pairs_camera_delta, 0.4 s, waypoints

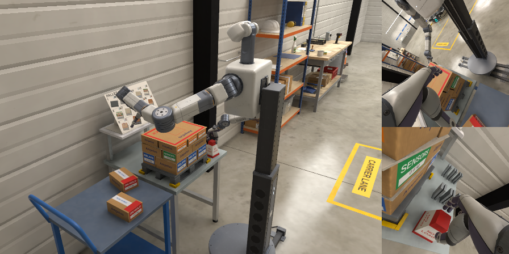R 164 107 2386, 1 91 41, -73 -27 63, 62, tips 14 9 124, 24 85 125, 6 85 125, -10 40 66, -21 39 60. L -258 -12 1764, -6 86 50, -90 17 -40, 96, tips 15 28 114, 21 -121 114, 4 -122 115, -13 -122 112, -28 -118 91. Base. Camera 1202, -1 -91 -41

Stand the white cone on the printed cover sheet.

R: position x=+0 y=+12 z=+5 rotation rx=+0.1 ry=+0.0 rz=+0.1 grip=-2 thumb thumb_x=+1 thumb_y=+4 thumb_z=+0 index index_x=+0 index_y=-3 index_z=+0 middle middle_x=+0 middle_y=-3 middle_z=+0 ring ring_x=+0 ring_y=+0 ring_z=+0 little little_x=+0 little_y=+0 little_z=+0 | L: position x=+0 y=+0 z=+0 thumb thumb_x=+0 thumb_y=-1 thumb_z=+0 index index_x=+0 index_y=+0 index_z=+0 middle middle_x=+0 middle_y=+0 middle_z=+0 ring ring_x=+0 ring_y=+0 ring_z=+0 little little_x=+0 little_y=+0 little_z=+0
